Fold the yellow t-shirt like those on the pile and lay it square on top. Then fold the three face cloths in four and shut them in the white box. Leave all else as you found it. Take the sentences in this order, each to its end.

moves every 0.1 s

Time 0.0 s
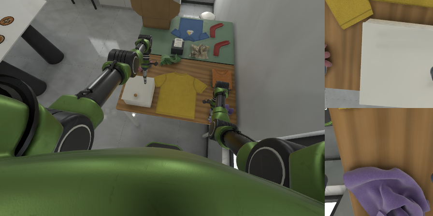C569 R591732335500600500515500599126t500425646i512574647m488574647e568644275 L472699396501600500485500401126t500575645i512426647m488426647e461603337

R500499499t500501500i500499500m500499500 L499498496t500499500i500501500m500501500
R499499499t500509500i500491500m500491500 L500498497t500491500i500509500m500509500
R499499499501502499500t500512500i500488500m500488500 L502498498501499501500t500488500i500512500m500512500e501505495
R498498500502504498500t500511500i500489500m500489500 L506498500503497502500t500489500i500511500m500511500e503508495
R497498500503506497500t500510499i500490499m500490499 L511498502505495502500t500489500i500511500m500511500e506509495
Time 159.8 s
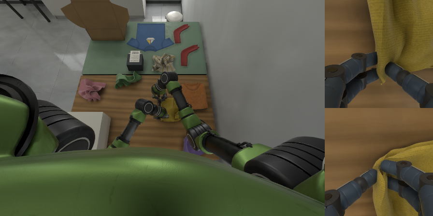C569 R499705349507600494600493506002t500492645i512510646m488512646e546648273 L500705315504600509599496489003t500515644i512494647m488495647e438651237

R509466500496498503500 L508467500503505505500
R510467500496498503500 L508467500503505504500
R510467500497498503500 L508466500503505504500
R510466500498500503500 L508465500502503502500
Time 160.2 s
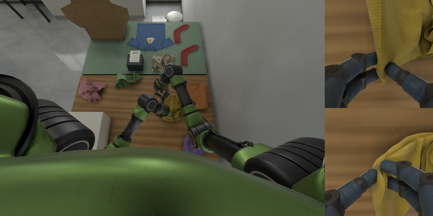C569 R502693349504599490600497508002t500492645i512510646m488512646e547648275 L503693316500599512599502483003t500515644i512494647m488495647e438652240

R510464500500502503500 L509464500
R510462500500504503500 L509463500501499499500
R511461500501504503500 L509462499
R511461500501504503500 L509461499501498499500
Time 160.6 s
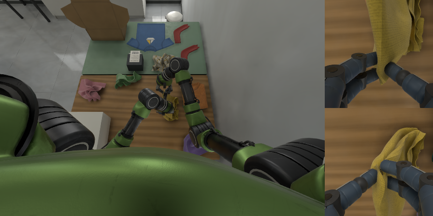C569 R506680349500600491600501504002t500492645i512510646m488512646e548648276 L506680316500599513599502484003t500515644i512494647m488495647e440653245

R511462500501504503500 L509462500501499499500
R511465500500504503500 L508465500501499499500
R511468500500504503500 L508468500501499499500
R512473500501504503500 L508473501501499499500
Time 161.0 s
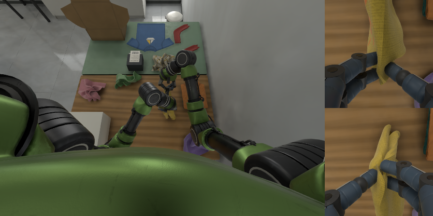C569 R510668350495600491600505499002t500492645i512510646m488512646e550647277 L509668316501599515599501485003t500515644i512494647m488495647e444654250

R512477501501505503500 L509477501502499499500
R512482502501507502500 L508482502502501498500
R512486503501510500500 L507486502502503498500
R513488504500511499500 L506489505502505497500
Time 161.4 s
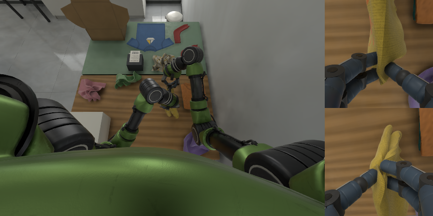C569 R514662351493600494599506490002t500492645i512510646m488512646e551647278 L512662317504598517599499483003t500515644i512494647m488495647e447654254

R514489506500512498500 L505490507502506497500
R515490508500512498500 L503490509502506497500
R515490510501512498500 L502490511503506498500
R516491511501512498500 L501491513503506498500
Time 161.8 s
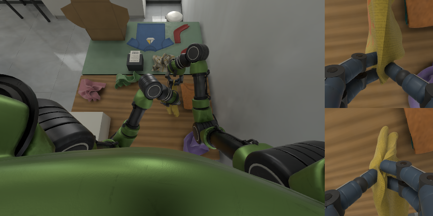C569 R519658354494600495597504476002t500492645i512510646m488512646e552647279 L513658321508598519597497476003t500515644i512494647m488495647e449654257

R517491511501512499500 L501492515502506498500
R518492512501512499500 L501492517502506498500
R518493512501512498500 L501493518502505498500
R518493513501512498500 L501493519503505497500
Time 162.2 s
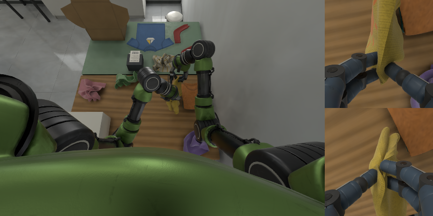C569 R525656359495600496592503462002t500492645i512510646m488512646e554646281 L513656328512597521595495470002t500515644i512494647m488496647e452654262

R518494513501512498500 L500494520503506497500
R518494513501512498500 L500495521503506498500
R519495512501512498500 L501495522502506498500
R519496511501512498500 L503496522502506498500
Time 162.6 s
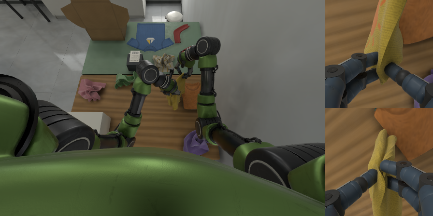C569 R532654363497600498586501449002t500492645i512510646m488512646e555645283 L514654336516596523592493463002t500515644i512494647m488496647e455654268

R519497511501512499500 L504497522502506497500
R518498511501512498500 L505498521503506497500
R518498510501512498500 L505498520502505498500
R518498509502512497500 L506498520501505499500
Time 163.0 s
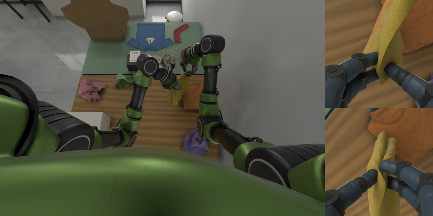C569 R538653367499600499578500437002t500492645i512510646m488512646e556644284 L515653343521595524590491456002t500515644i512494647m488496647e457653273

R518498509503511496500 L508499520500506499500
R519499509504511495500t500529481 L509500520500506499500
R519500508504510495500 L509500520500506499500
R519500508505511495500 L510499521500506499500
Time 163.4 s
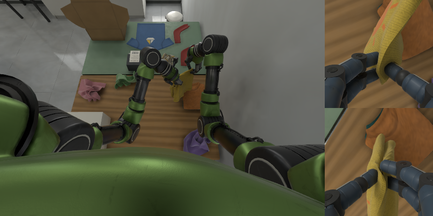C569 R545653371504600503569499427002t500492645i512510646m488512646e557644284 L519653351523595522586490450002t500515644i512495647m488496647e460651281

R519499508504511495500 L511499521500506499500
R520499509504511495500 L512499521500506499500
R520500509504510495500 L513499521500506499500
R520500509504510495500 L514500522499506499500
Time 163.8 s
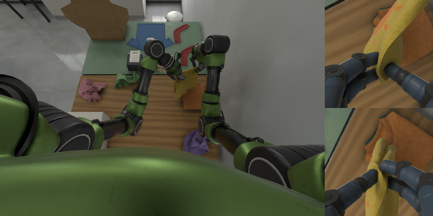C569 R552653375510599506559499419002t500493644i512510646m488512646e558644284 L523653359526595520582489444002t500514644i512495647m488495647e464648289

R521501508504510495500 L514500522499506499500
R521500509505511495500 L515500522500506499500
R521501509505511495500 L516500522500506499500
R521500509504510494500 L517500522500506499500
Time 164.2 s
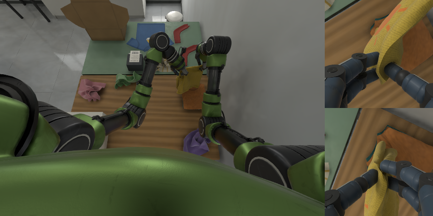C569 R560654378517598510548500412002t500493644i512510646m488512646e559645284 L529654367528595517578488438002t500514644i512495647m488495647e468644297

R521501508504510494500 L517501523500506499500
R521501509504510495500 L518501523500506499500
R521502509504511495500 L518501523500506499500
R522502509504511495500 L519501523500506499500
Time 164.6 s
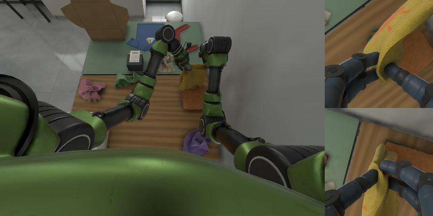C569 R568655382525596511536501407002t500493644i512510646m488512646e559644284 L535655375530594514573487433002t500514644i512495647m488495647e472638306

R522502509504510495500 L519502523500505499500
R519502508504509495500 L517502521500505499500
R516502506504507496500 L514501517500504500500
R510501504503505497500 L510500511500503500500
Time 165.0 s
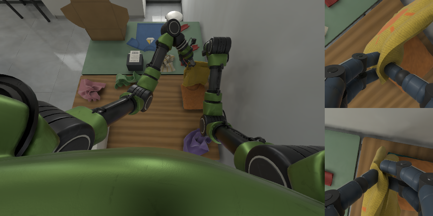C569 R574655385531594512527504404001t500493644i512510646m488512646e560644284 L541656383531594511569486429002t500514644i512495647m488495647e476632313

R507501502502503498500 L506500506
R503500500501502499500
hold
L499499500
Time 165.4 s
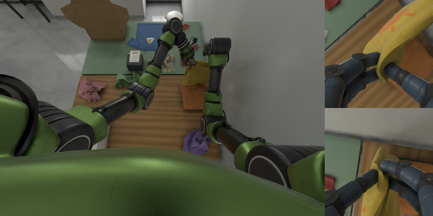C569 R576656385532594513525505403001t500493644i512510646m488512646e560644284 L542656384531594511568486428002t500514644i512495647m488495647e477630315

hold
hold
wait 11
R499500501 L499500500
R499502504500500501500 L498502503500501500500
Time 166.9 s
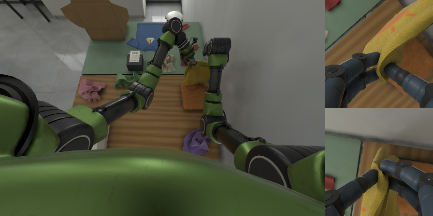C569 R576656385532594513525505403001t500493644i512510646m488512646e560644284 L542656384531594511568486428002t500514644i512495647m488495647e477630315

R498505508499501502500 L497505507500501502500
R497508511499501502500 L496508511500502503500
R496512512499501503500 L496511513499502505500
R495515512499500504500 L495514512499502505500
